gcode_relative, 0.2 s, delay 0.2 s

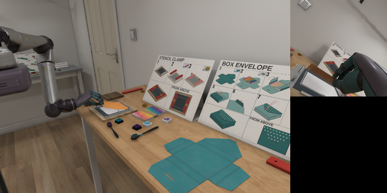R 453 96 70, 82 -5 -57, 57 -4 82, 0, tips 15 37 125, 22 49 125, 4 50 125, -13 48 122, -28 49 110. Base. Camera 108 -884 419, 52 79 -32, 82 -56 -8

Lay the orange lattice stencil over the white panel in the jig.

G91 G1 X-2.2 Y0.5 Z-7.1
